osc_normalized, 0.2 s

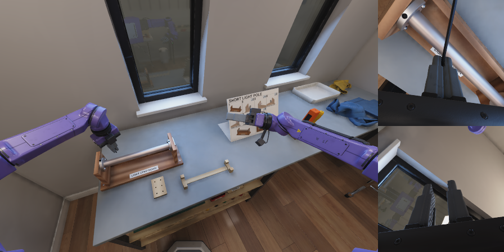R 569 -170 379, 27 96 -5, -71 24 66, 22. L 515 357 224, 0 3 -100, 82 -57 -1, 3. Base. Head 0 45. Camera 132 0 760, 71 0 -71, 0 -100 0

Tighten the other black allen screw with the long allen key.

[0.000, 0.000, 0.000, 0.000, 0.000, 0.000, 0.53, -0.068, 0.197, 0.002, -0.003, -0.003, 0.538, 1.00, 0.000, 0.000, 0.000, 0.000, 0.000]
